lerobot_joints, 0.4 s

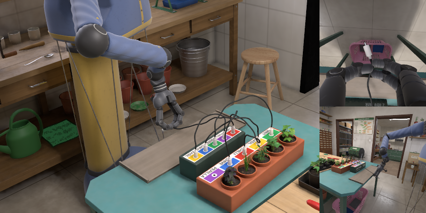R joints 80 51 -123 129 -61 -51 91, 537 -303 784, 35 -12 -93, 31 95 -1, 0, tips 0 -11 159, 15 7 161, -15 7 161. Torso joints 795. Base. Camera 1500 -1843 1878, -49 73 -47, 85 52 -7
{"j1.pos": 80.4, "j2.pos": 50.9, "j3.pos": -123.1, "j4.pos": 129.3, "j5.pos": -61.4, "j6.pos": -51.5, "j7.pos": 91.0, "grip.pos": 0, "thumb_x.pos": 0.0, "thumb_y.pos": -10.7, "thumb_z.pos": 159.2, "index_x.pos": 15.2, "index_y.pos": 6.8, "index_z.pos": 160.8, "middle_x.pos": -15.2, "middle_y.pos": 6.9, "middle_z.pos": 160.7, "t1.pos": 794.8, "forward.pos": 0.0, "left.pos": 0.0, "turn_left.pos": 0.0}

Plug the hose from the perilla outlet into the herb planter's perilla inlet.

{"j1.pos": 79.0, "j2.pos": 51.1, "j3.pos": -123.0, "j4.pos": 128.6, "j5.pos": -59.1, "j6.pos": -52.7, "j7.pos": 88.9, "grip.pos": 19, "thumb_x.pos": 0.0, "thumb_y.pos": -27.2, "thumb_z.pos": 158.9, "index_x.pos": 15.2, "index_y.pos": 25.5, "index_z.pos": 160.5, "middle_x.pos": -15.2, "middle_y.pos": 25.7, "middle_z.pos": 160.3, "t1.pos": 794.8, "forward.pos": 0.0, "left.pos": 0.0, "turn_left.pos": 0.0}
